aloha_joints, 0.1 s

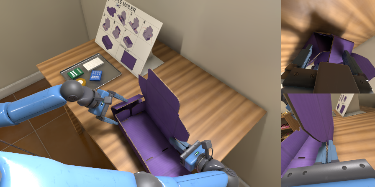R joints 23 31 34 68 -105 61, 533 -191 56, 0 98 -22, 100 0 -1, 6. L joints -25 -15 120 2 -64 131, 444 38 80, 59 -30 -75, 80 36 48, 90. Torso joints 657. Base. Camera 203 -388 774, 41 49 -77, 76 -64 0
[-0.440, -0.264, 2.097, 0.027, -1.114, 2.292, 0.96, 0.403, 0.545, 0.599, 1.190, -1.833, 1.057, 0.07, 0.657, 0.000, 0.000, 0.000]

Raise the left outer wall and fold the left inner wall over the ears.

[-0.371, -0.233, 2.072, 0.191, -1.148, 1.996, 0.79, 0.400, 0.553, 0.588, 1.179, -1.840, 1.050, 0.00, 0.657, 0.000, 0.000, -0.001]
